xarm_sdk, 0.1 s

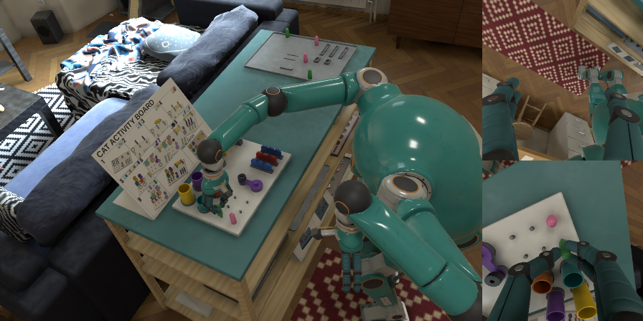R 598 101 876, 6 5 -100, 74 66 8, 4, tips 0 -10 144, 12 10 146, -12 12 146. L 241 378 1007, 0 0 -100, 0 -100 0, 126, tips 0 75 145, 12 -74 147, -12 -74 147. Base. Camera 342 900 1923, 13 -68 -72, -99 -4 -14
right.set_servo_cartesian([598.4, 101.4, 876.1, 175.3, 0.2, 131.7])
right.set_gripper_position(26)
right.move_thumb(0.0, -9.8, 144.5)
right.move_index(11.5, 10.5, 145.8)
right.move_middle(-11.5, 11.9, 145.8)
left.set_servo_cartesian([241.3, 377.9, 1007.3, 180.0, -0.1, 0.0])
left.set_gripper_position(850)
left.move_thumb(0.0, 75.1, 145.4)
left.move_index(11.5, -74.0, 146.6)
left.move_middle(-11.5, -74.0, 146.6)
base.move(0.0, 0.0, 0.0)

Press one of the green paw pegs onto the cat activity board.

right.set_servo_cartesian([596.2, 101.3, 870.1, 174.9, 0.3, 131.7])
right.set_gripper_position(0)
right.move_thumb(0.0, 9.4, 134.4)
right.move_index(11.5, -6.4, 137.9)
right.move_middle(-11.5, -5.9, 137.8)
left.set_servo_cartesian([241.5, 378.1, 1007.4, 180.0, -0.1, 0.0])
base.move(0.0, -0.2, 0.0)
